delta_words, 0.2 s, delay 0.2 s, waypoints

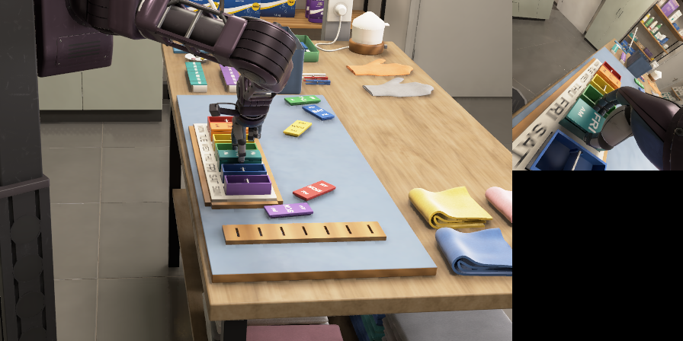R 3 703 1660, 0 100 0, -11 0 99, 35, tips 11 16 104, 20 63 105, 5 64 105, -8 36 47, -18 35 43. Base. Camera 773, 2 41 91, 100 -5 0

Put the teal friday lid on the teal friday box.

R down 2 close 14t501515497i499492499m500492498r500499500l501499500 B500500500
